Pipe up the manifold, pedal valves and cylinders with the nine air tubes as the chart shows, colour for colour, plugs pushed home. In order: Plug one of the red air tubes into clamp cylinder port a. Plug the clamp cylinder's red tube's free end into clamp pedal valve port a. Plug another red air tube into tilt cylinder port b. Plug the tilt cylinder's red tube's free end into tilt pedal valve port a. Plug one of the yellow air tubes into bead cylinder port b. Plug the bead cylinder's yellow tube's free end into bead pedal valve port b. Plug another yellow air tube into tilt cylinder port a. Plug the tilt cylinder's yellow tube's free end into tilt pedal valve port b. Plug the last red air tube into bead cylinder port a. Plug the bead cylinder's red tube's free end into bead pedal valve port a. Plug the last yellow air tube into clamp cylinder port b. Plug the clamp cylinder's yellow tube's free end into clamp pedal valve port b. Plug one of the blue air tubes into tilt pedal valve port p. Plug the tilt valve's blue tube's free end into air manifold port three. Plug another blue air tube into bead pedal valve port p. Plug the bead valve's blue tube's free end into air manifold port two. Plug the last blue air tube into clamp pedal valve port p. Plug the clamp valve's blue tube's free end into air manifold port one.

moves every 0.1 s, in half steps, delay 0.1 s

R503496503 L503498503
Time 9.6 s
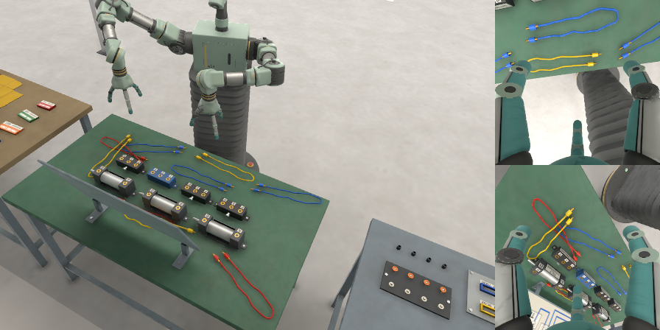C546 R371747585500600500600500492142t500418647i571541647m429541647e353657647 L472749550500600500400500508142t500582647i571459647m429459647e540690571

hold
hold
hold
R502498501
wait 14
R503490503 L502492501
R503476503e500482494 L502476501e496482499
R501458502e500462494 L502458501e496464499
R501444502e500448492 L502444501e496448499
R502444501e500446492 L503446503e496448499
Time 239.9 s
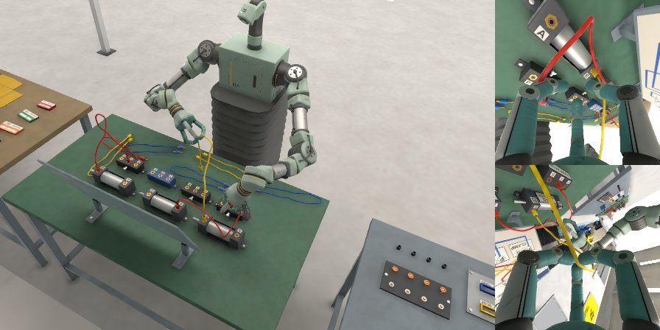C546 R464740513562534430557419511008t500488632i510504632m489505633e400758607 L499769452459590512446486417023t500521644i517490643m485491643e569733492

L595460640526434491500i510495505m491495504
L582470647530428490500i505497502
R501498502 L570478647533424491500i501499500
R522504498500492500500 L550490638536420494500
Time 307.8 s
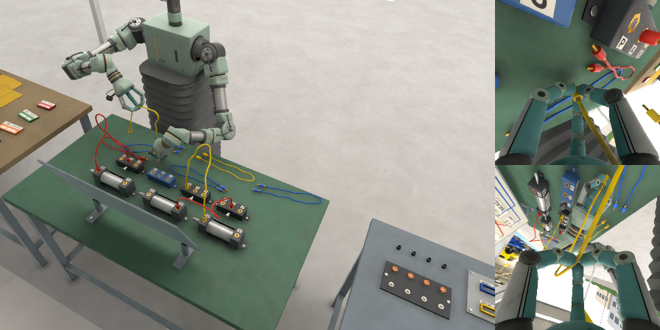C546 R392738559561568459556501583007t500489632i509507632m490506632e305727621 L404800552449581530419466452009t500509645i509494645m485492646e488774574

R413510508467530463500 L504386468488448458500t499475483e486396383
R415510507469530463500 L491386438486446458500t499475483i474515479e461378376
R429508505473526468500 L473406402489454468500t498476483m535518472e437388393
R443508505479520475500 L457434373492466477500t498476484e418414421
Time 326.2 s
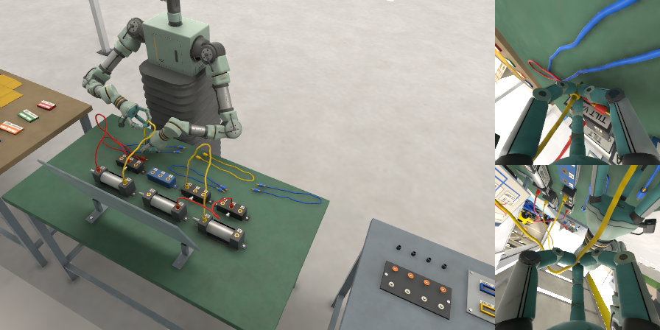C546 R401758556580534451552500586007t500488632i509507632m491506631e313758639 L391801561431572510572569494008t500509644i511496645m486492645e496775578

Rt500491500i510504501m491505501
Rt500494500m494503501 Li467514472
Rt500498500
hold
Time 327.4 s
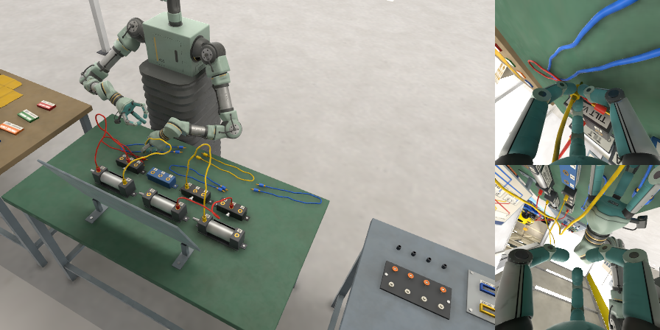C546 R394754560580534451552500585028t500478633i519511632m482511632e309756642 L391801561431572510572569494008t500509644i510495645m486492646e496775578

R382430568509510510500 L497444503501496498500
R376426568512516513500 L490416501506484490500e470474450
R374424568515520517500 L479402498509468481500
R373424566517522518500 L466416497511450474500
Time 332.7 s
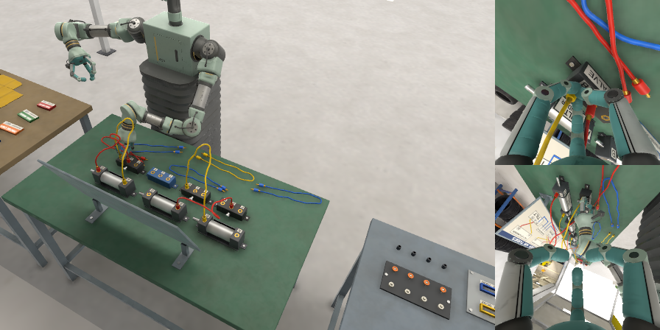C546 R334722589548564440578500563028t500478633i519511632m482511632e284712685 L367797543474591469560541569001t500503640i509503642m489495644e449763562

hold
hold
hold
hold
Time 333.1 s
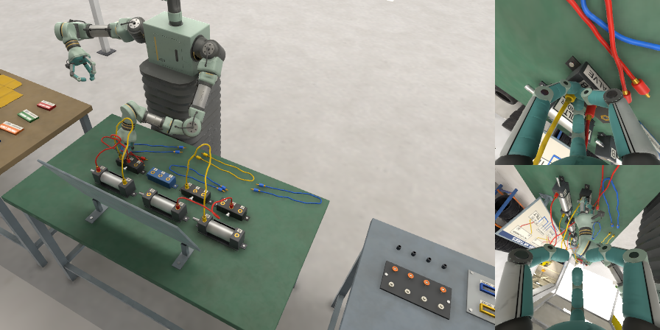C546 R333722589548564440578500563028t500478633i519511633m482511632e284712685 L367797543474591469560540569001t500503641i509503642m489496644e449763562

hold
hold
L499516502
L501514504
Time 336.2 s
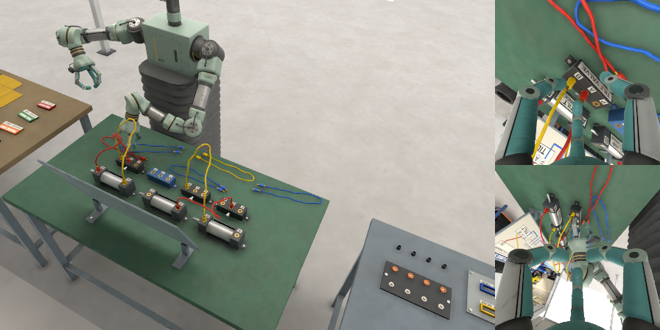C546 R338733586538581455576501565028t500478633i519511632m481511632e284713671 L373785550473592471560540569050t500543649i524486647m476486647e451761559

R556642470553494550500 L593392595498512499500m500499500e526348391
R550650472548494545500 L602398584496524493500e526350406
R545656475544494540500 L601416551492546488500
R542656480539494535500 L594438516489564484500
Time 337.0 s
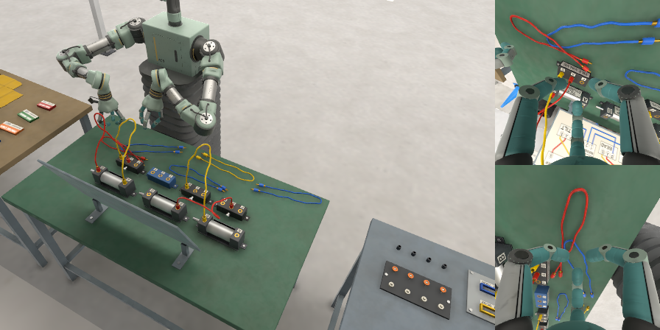C546 R351780579502600498571500570028t500478633i519511632m481511632e297721629 L399762562466591477587539529040t500529647i524486647m476486646e468737541

R502550501 L566482455476584490500e603532526
R501526504 L566482455476584490500e595532530
L566482455475584492500e587536536
L566482455473584493500e579536538
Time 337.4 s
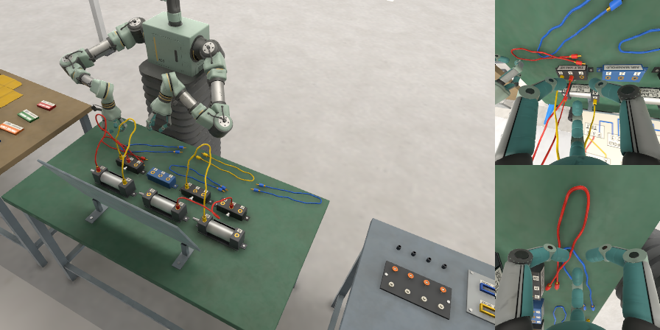C546 R351788579500600500571500571028t500478633i519511632m481511632e300726627 L409760555462591483592535483040t500529647i524486647m476486646e485743545

L566484455474584495500e571536540
L566484455472584495500e561534541
L566484455470584498500e555532541
L566484455470584498500e547526537
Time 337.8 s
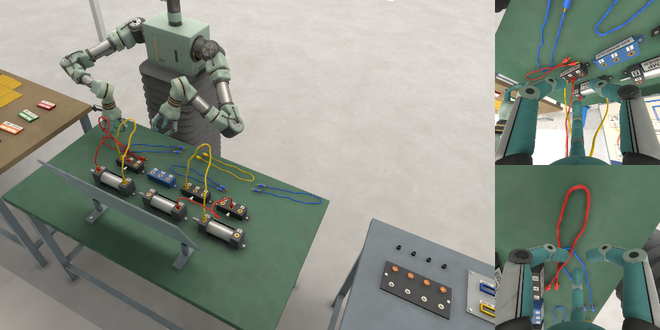C546 R351788579500600500571500571028t500478633i519511632m481511632e300727627 L419757548458590488575527440040t500529647i524486647m476486646e497748551

L566484455469584500500e550514532
L566482455469582500500
L566482455468582503500e548498524
L567482457468582503500e547492520
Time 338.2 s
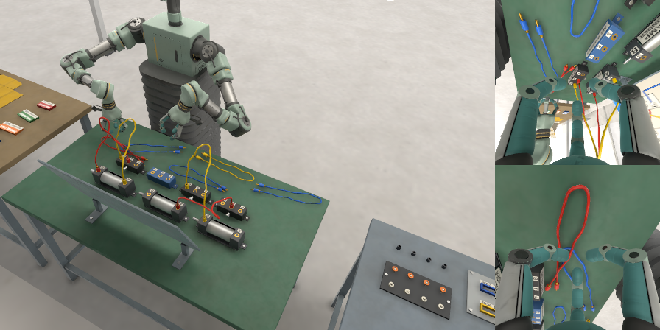C546 R351788579500600500571500571028t500478633i519511632m481511632e300727627 L430755541454589494540515410040t500529647i524486647m476486646e506751556

L567484457466582505500e547488518
L566484455464582506500e544484515
L566482455465580508500e541482514
L564482455465580508500e536480511
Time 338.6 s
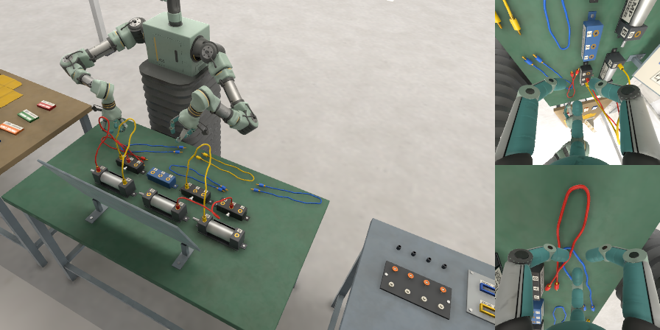C546 R351788579500600500571500571028t500478633i519511632m481511632e300727627 L440753534450587500497498400040t500529647i524486647m476486646e514749560

L560482461465574510500e533478507
L554486464467566509500e531476506
L544488471474554509500e526476503
L533490478481540505500
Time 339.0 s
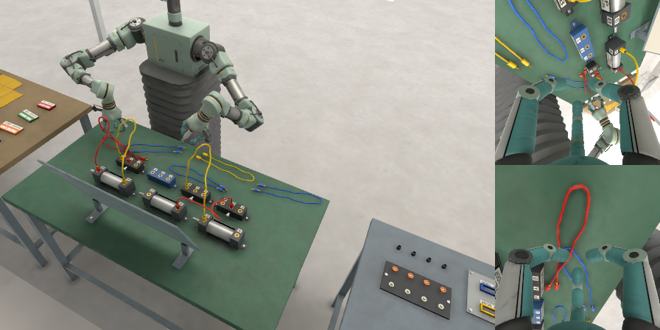C546 R351788579500600500571500571028t500478633i519511632m481511632e300727627 L450751527447585505460480411040t500529647i524486647m476486646e520746562

L520492488487526504500
L509494495
hold
hold
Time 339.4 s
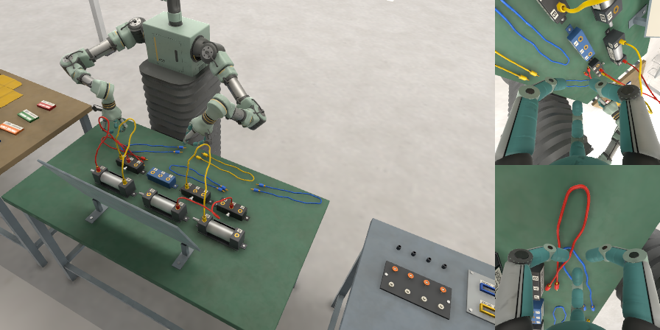C546 R351788579500600500571500571028t500478633i519511632m481511632e300727627 L453750525446584507448473419040t500529647i524486647m476486646e522743562

L499496502500500500500
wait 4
R497498503 L499498504
hold
R495498504
R497498503
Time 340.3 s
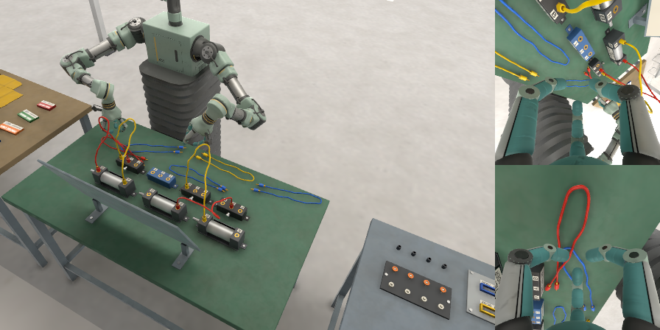C546 R351788579500600500571500571028t500478633i519511632m481511632e300727627 L453750525446584507448473419040t500529647i524486647m476486646e522743562

hold
hold
R502522501500498500500
R508548500500496500500 L499496504
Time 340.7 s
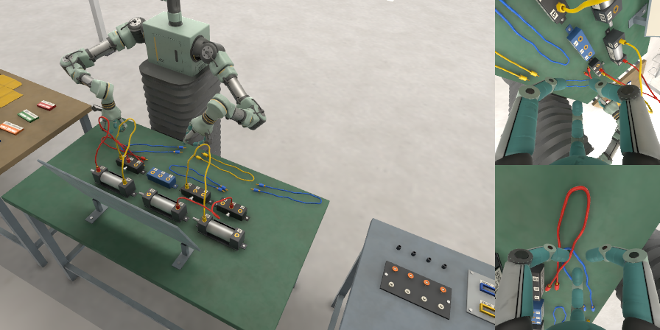C546 R351788579500600500571500571028t500478633i519511632m481511632e300726628 L453750525446584507448473419040t500529647i524486647m476486646e522743562

R510570499500494500500
R512578499500494500500
R508574500498494501500
R504568501
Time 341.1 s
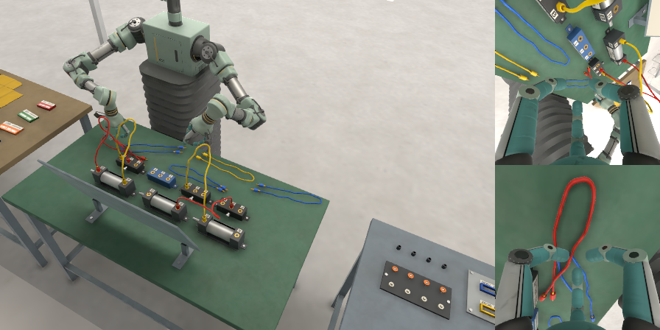C546 R352799578500600501569500573028t500478633i519511632m481511632e302732627 L453750525446584507448473419040t500529647i524486647m476486646e522743562

R502558501
R501550504
R501534504
L499498502
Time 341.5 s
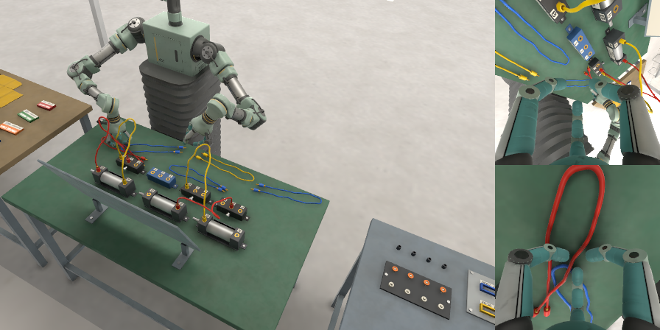C546 R353809578500600500568500574028t500478633i519511632m481511632e305738628 L453750525446584507448473419040t500529647i524486647m476486646e522743562

hold
R499500502
Ri499500500
Rt500501500
R499500502t500505500i496498500m503498500
R499504502m504498500
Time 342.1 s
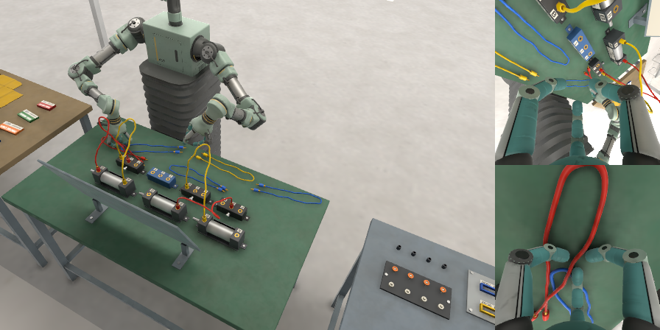C546 R353810578500600500567501574027t500478633i519511632m482511632e305739629 L453750525446584507448473419040t500529647i524486647m476486646e522743562

R499510502t500504500i496498500
Rt500503500i496498500m504498500
Rt500503501i497498501
Rt500503501i497498501m503498501
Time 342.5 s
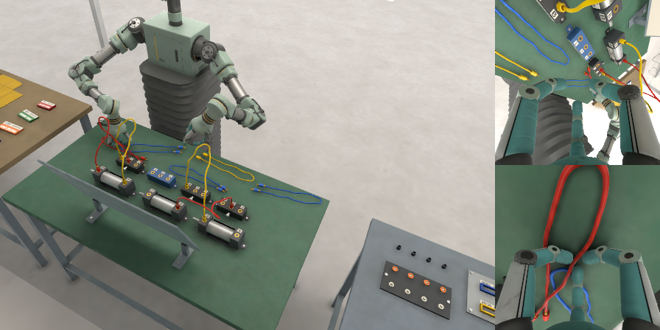C546 R353810578500600499568501574016t500484632i514508632m486509632e305739629 L453750525446584507448473419040t500529647i524486647m476486646e522743562

R499508504502500499500t500503501i497498501m503498501
Rt500503501i497498501m503498501
Rt500504501i496498501m504498501
Rt500504500i496497500m504497500
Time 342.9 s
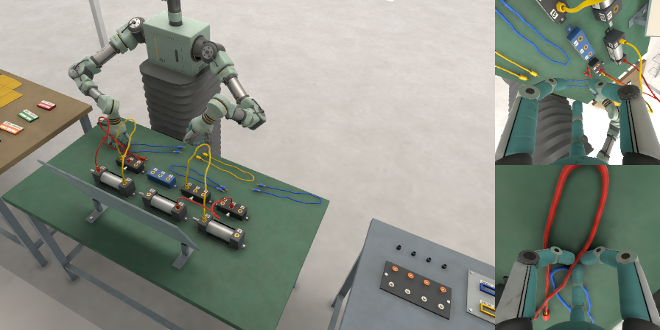C546 R353810578500600500568500574012t500487633i512507633m487508633e305739629 L453750525446584507448473419040t500529647i524486647m476486646e522743562

Rt500501499i498499499m502499499
Rt500503498i495497497m505497497
Rt500504497i493496496m506496496
hold
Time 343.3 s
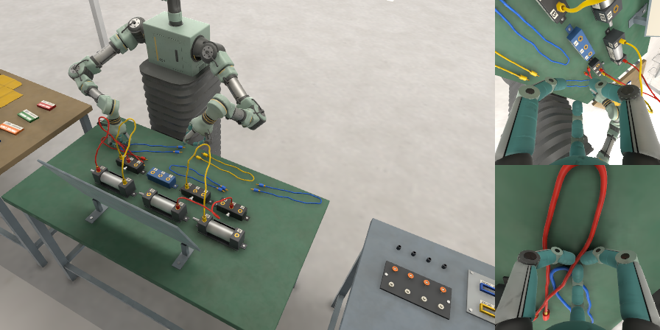C546 R353810578500600500568500574011t500488632i511507632m488507632e305739628 L453750525446584507448473419040t500529647i524486647m476486646e522743562

Ri494496497
hold
hold
hold
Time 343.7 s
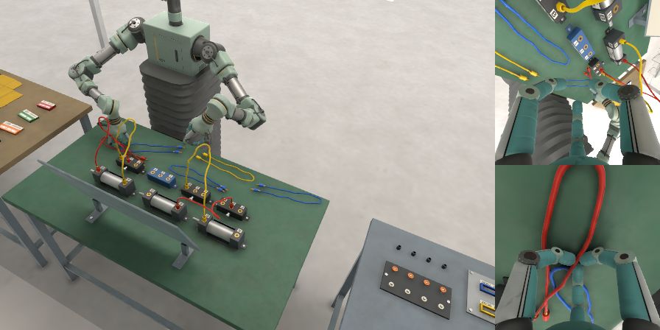C546 R353810578500600500568500574009t500488632i510506632m489507632e305739629 L453750525446584507448473419040t500529647i524486647m476486646e522743562

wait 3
R499498504
R499490504
R499480504
R499470504
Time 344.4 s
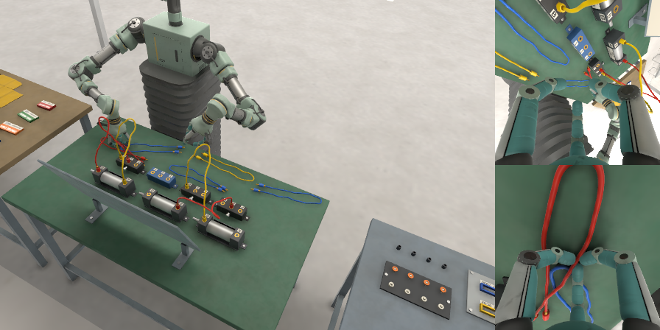C546 R353810578500600500568500574009t500488632i510506632m489507632e305739628 L453750525446584507448473419040t500529647i524486647m476486646e522743562

R499464502
R499466502
R499474502
hold
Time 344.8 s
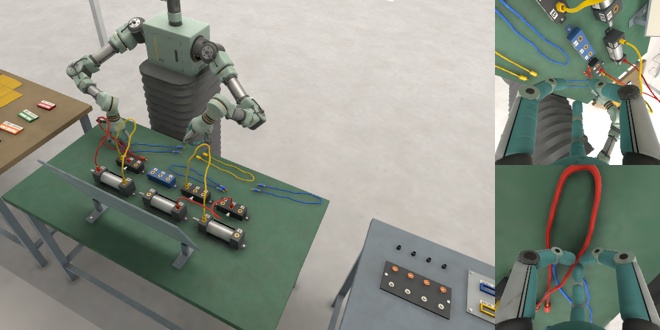C546 R353805578500600500568500574008t500488632i510506632m490507631e304737628 L453750525446584507448473419040t500529647i524486647m476486646e522743562

hold
R501496502
hold
R501498502
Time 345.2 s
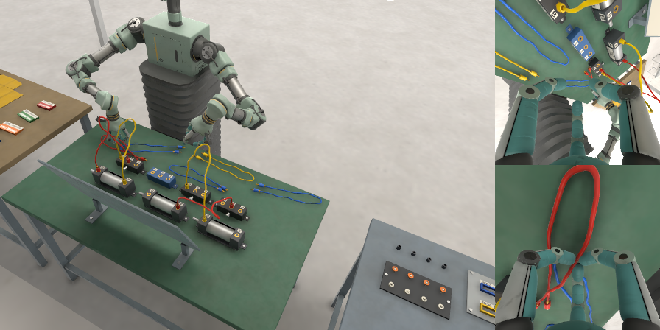C546 R353804578500600500568500574008t500488632i509506632m490507631e304736628 L453750525446584507448473419040t500529647i524486647m476486646e522743562

hold
hold
hold
R499478502499496498500
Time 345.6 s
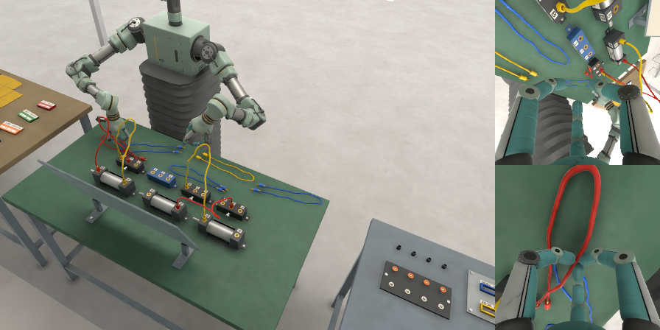C546 R353804578500600500568500574008t500488632i509506632m490507631e304736628 L453750525446584507448473419040t500529647i524486647m476486646e522743562

R499456502498490499500
R499428502495476495500
R499412502494462493500
R499400504493450491500
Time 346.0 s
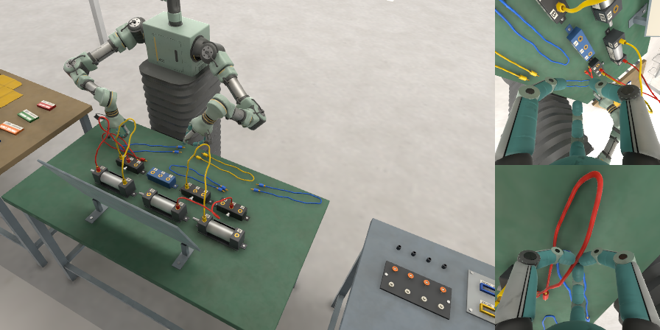C546 R353797578501600499562500579007t500488632i509506632m490506631e302732628 L453750525446584507448473419040t500529647i524486647m476486646e522743562

R497396505491444490500
R499392504489440491500t500504498
R497392505487440489500
R499390504487438491500
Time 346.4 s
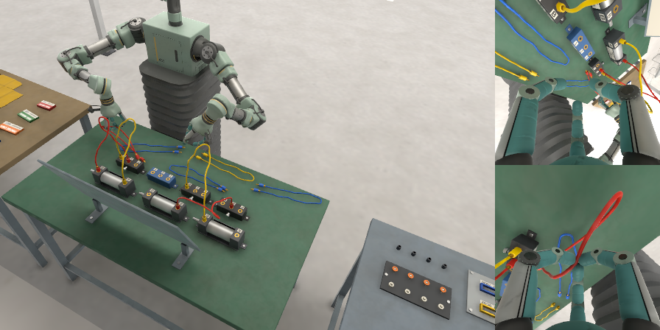C546 R353781578507600495536502593007t500488632i509506632m491506631e298722629 L453750525446584507448473419040t500529647i524486647m476486646e522743562

R497392503487440491500
R499390502485440492500t500504498
R499390502483438492500
R501390504481436493500
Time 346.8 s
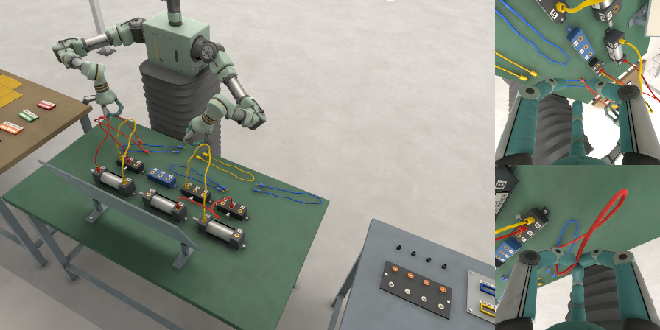C546 R353764578514599491504508600006t500488632i509506632m491507631e294711631 L453750525446584507448473419040t500529647i524486647m476486646e522743562

R501392504479434493500
R502392501478430494500
R504394501474426495500
R508398500470424496500
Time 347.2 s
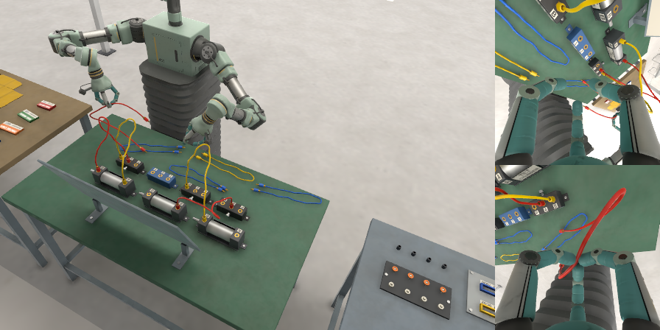C546 R353750578521597487473518595006t500488632i509506632m491507631e292701635 L453750525446584507448473419040t500529647i524486647m476486646e522743562

R510404499468422496500
R512410497466422499500
R513418496465422499500
R515422496463422500500
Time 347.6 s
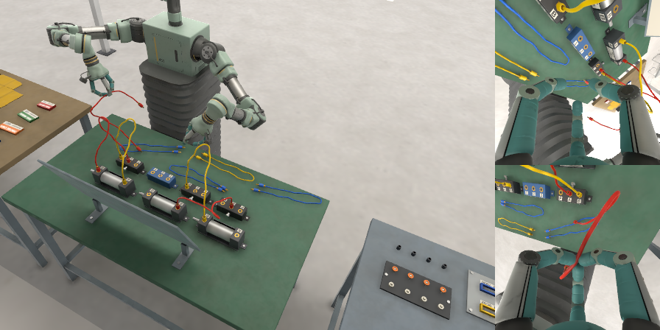C546 R355733577530594481434535567006t500488632i508506632m491507631e290694638 L453750525446584507448473419040t500529647i524486647m476486646e522743562

R515426496461422500500
R515426496459424503500
R515426496457424503500
R517426495455426504500
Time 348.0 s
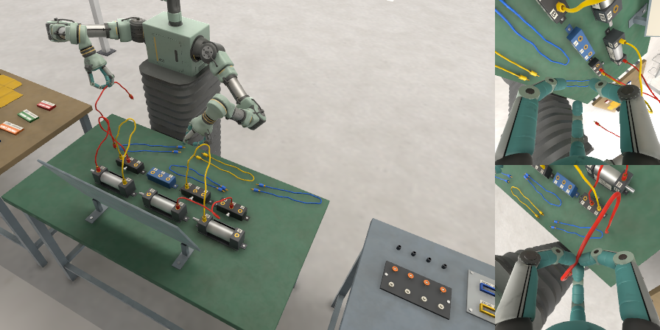C546 R358721576538589476414544526006t500488632i508506632m491507631e290690639 L453750525446584507448473419040t500529647i524486647m476486646e522743562

R519428493454428506500
R530434488452430507500
R549444480450430508500
R580462466450432508500
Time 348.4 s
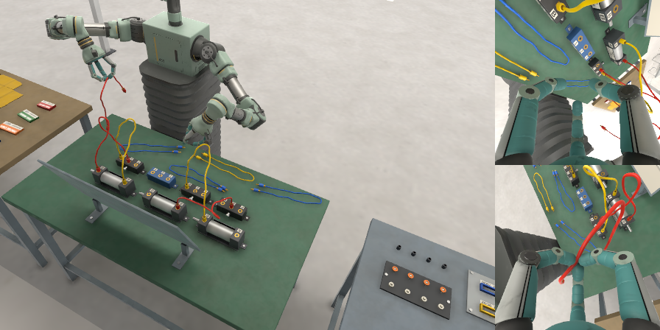C546 R362710574546584471411542480006t500488632i508506632m491507631e290687639 L453750525446584507448473419040t500529647i524486647m476486646e522743562

R609484451453438509500
R632502438455444508500
R645514433458452507500m504497497
R651520431460456507500
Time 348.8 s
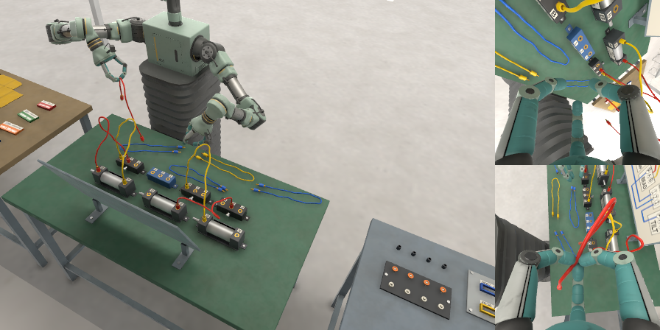C546 R379708566553578467423528442006t500488632i508506632m491507631e296687628 L453750525446584507448473419040t500529647i524486647m476486646e522743562

R649522432460458507500
R641522438463462508500
R626520444467466507500
R600514458472474506500
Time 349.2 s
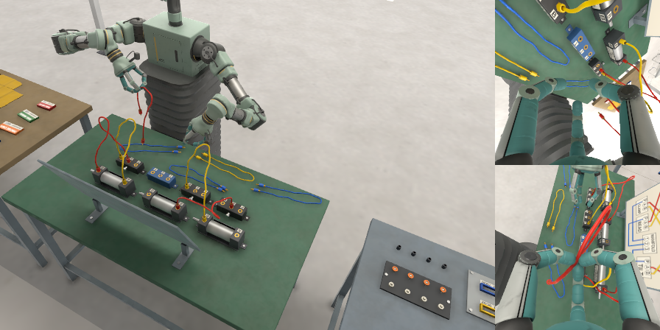C546 R399711556557574465436513424006t500488632i508506632m491507631e309689611 L453750525446584507448473419040t500529647i524486647m476486646e522743562

R574510469478480504500
R545504481486488502500
hold
hold
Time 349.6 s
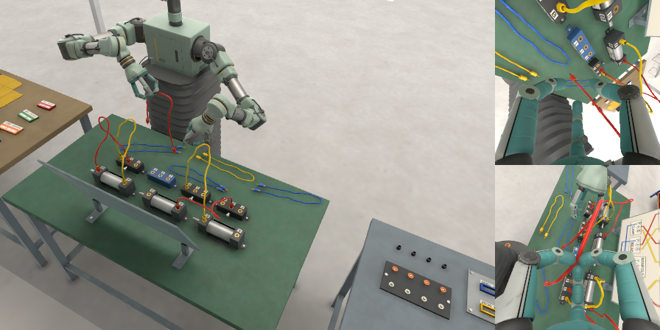C546 R414713549560571463447501415006t500488632i508506632m491507631e318691602 L453750525446584507448473419040t500529647i524486647m476486646e522743562

hold
hold
hold
R501498504
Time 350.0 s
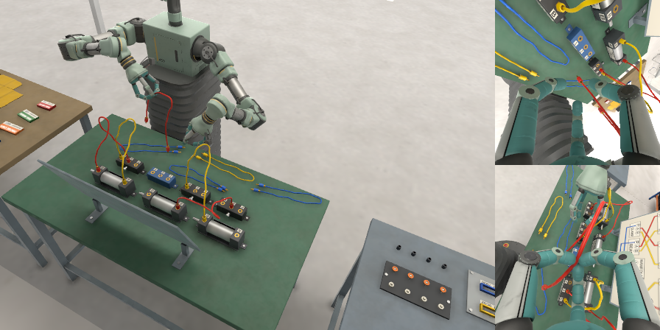C546 R414713549560571463447500415006t500488632i508506632m491507631e319691601 L453750525446584507448473419040t500529647i524486647m476486646e522743562

hold
R499498504
hold
hold
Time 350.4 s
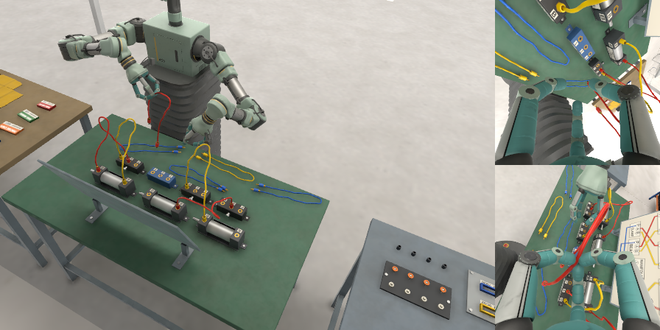C546 R415713549560571463447500415006t500488632i508506632m491507631e319691601 L453750525446584507448473419040t500529647i524486647m476486646e522743562

hold
hold
hold
hold
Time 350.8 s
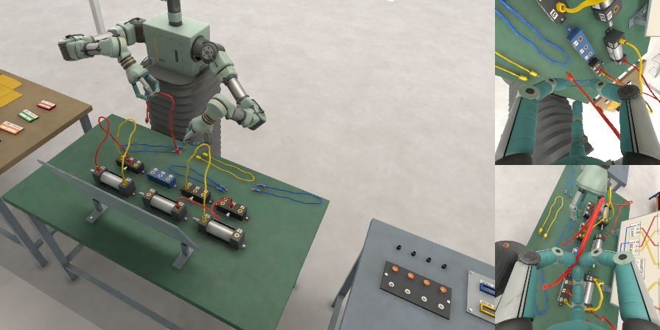C546 R415713549560571463447500415006t500488632i508506632m491507631e319691601 L453750525446584507448473419040t500529647i524486647m476486646e522743562

hold
hold
hold
B500501500
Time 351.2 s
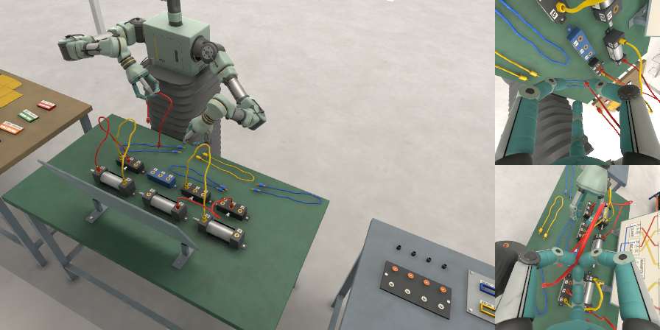C546 R415713549560571463447500415006t500488632i508506632m491507631e319691601 L453750525446584507448473419040t500529647i524486647m476486646e522743562

B500505500
B500512500
B500520500
B500527501
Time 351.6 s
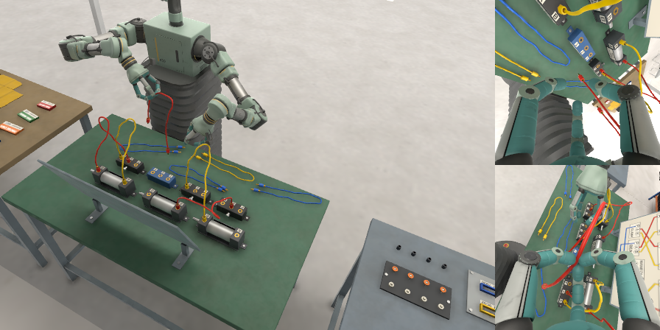C546 R416713548560570462447500415006t500488632i508506632m491507631e321691600 L454750524446584507447473419040t500529647i524486647m476486646e524743561

B500533501
B500538501
B500543501
B500548502
